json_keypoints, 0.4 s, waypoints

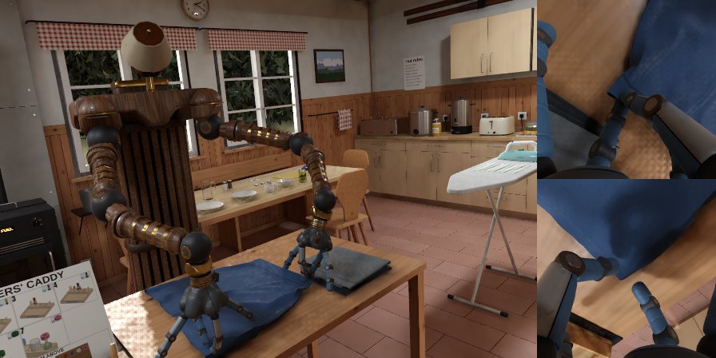R 871 -212 845, -1 0 -100, 100 2 -1, 31, tips 0 -26 178, 145 0 158, 0 24 178, -146 0 158. L 764 223 854, 3 -42 -91, 6 -90 42, 0, tips 0 3 179, 116 0 177, -4 -12 184, -115 0 177. Base. Camera 1796 -564 1481, -82 53 -20, 56 82 -10
{"right": {"points": [872.5, -211.6, 964.7, 846.1, -212.1, 844.9, 896.7, -211.3, 844.4], "thumb": [0.0, -26.1, 178.4], "index": [145.3, 0.1, 158.1], "middle": [0.3, 24.2, 177.9], "ring": [-145.5, 0.0, 157.7]}, "left": {"points": [760.7, 273.3, 962.7, 764.5, 213.6, 858.2, 763.3, 231.6, 849.8], "thumb": [0.0, 3.2, 179.5], "index": [115.7, 0.3, 176.9], "middle": [-4.3, -11.8, 184.2], "ring": [-115.5, -0.3, 177.2]}, "base": [0.0, 0.0, 0.000]}

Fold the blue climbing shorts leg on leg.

{"right": {"points": [875.3, -210.9, 948.9, 847.6, -211.6, 829.1, 901.3, -210.8, 828.7], "thumb": [0.0, -27.0, 178.9], "index": [146.2, 0.1, 157.3], "middle": [0.3, 26.3, 178.8], "ring": [-145.5, 0.0, 156.9]}, "left": {"points": [759.6, 272.8, 963.1, 764.4, 213.4, 858.4, 763.3, 231.5, 850.0], "thumb": [0.0, -30.2, 153.2], "index": [115.5, 0.3, 177.0], "middle": [0.2, 45.1, 136.9], "ring": [-115.5, -0.1, 177.3]}}
